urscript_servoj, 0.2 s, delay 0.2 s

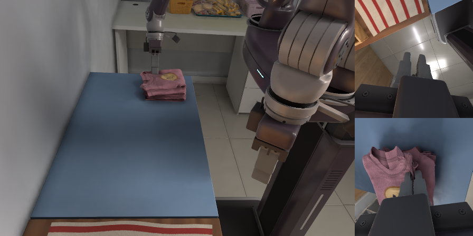R joints 38 69 9 79 28 43 -64, 408 -371 846, -2 42 -91, 3 -91 -42, 6. L joints 46 -6 36 127 0 24 -80, 221 352 1050, 0 0 -100, -57 -82 0, 15. Torso joints 806. Base. Camera 410 660 1391, -9 -79 -60, -100 5 7
servoj([0.6668, 1.1980, 0.1628, 1.3867, 0.4893, 0.7487, -1.1196]) # right
rq_move(238) # right
servoj([0.7955, -0.1100, 0.6212, 2.2207, -0.0031, 0.4140, -1.3978]) # left
rq_move(214) # left
set_torso([0.806])
set_base([0.000, 0.000, 0.0000])

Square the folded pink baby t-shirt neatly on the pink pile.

servoj([0.6953, 1.2101, 0.1577, 1.3715, 0.5019, 0.7809, -1.1212]) # right
rq_move(237) # right
set_base([0.000, 0.000, -0.0001])
